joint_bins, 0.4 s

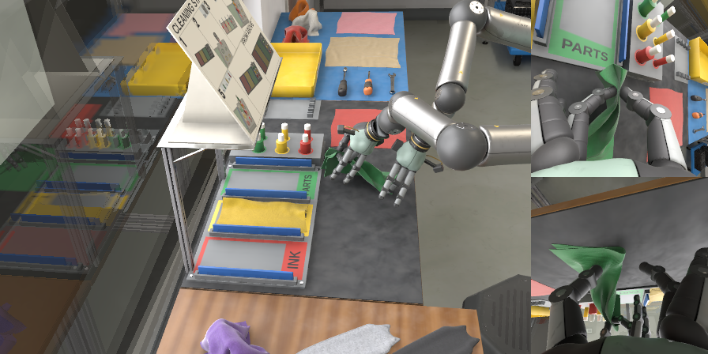R joints 114 -12 -113 93 -66 -5 101, 529 133 45, 45 4 -89, -7 100 1, 54, tips 0 -35 145, 23 101 131, 0 37 147, -23 99 133. L joints 106 41 -109 107 -45 -22 -98, 683 111 111, 66 -27 -70, 16 -86 49, 2, tips 0 9 144, 23 -89 139, 0 -11 146, -23 -89 139. Torso joints 604. Base. Camera 339 1569 1097, 30 -76 -58, -94 -33 -7

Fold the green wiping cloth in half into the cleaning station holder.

124 127 125 123 130 126 124 75 128 134 128 128 128 128 128 122 128 128 128 128 128 128 128 128 128 128 128 0 128 128 128 128 128 128 128 128 128 128 128 128 128 128 128 128
